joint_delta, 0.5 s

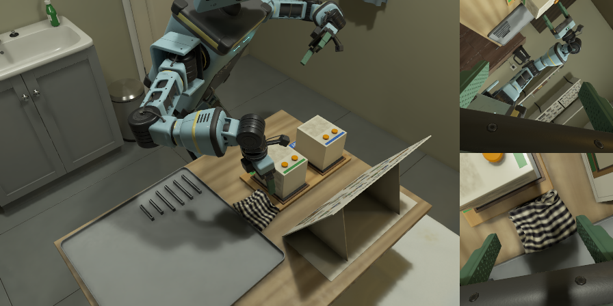R joints 120 77 -80 95 -82 91 -39, 494 -469 148, 10 16 -98, 85 -53 0, 93. L joints 87 59 -51 124 -46 45 -107, 417 90 256, -4 -98 -20, 55 -19 81, 110. Torso joints 367. Base. Camera 840 -1192 1029, -38 61 -69, 86 50 -4

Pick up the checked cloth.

R460515492475513468350500 B500500500
